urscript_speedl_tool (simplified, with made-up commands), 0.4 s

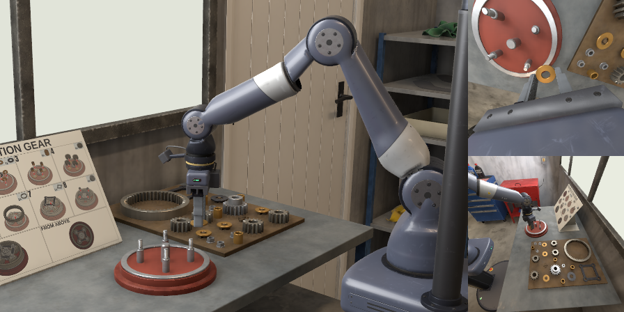R -65 556 1590, 1 100 0, 6 -1 100, 38. Base. Camera 673, 1 25 97, 100 -2 0

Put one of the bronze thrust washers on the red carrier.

speedl(in_tool([0.031, -0.104, 0.024, 0.00, 0.01, -0.21]), a=5)
rq_move(255)
set_base([0.000, 0.000, 0.000])
